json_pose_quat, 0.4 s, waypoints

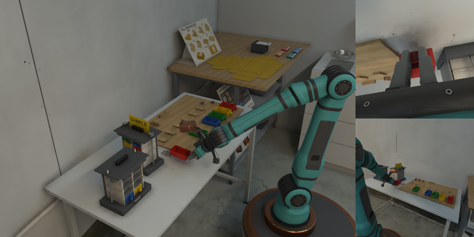R 580 17 51, 63 -26 -73, 38 93 0, 13. Base. Camera 350 1400 1045, 18 -86 -48, -98 -20 -2
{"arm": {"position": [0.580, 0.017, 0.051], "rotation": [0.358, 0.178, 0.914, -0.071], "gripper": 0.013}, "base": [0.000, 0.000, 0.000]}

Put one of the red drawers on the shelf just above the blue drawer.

{"arm": {"position": [0.594, 0.186, 0.054], "rotation": [0.389, 0.170, 0.902, -0.072], "gripper": 0.000}}
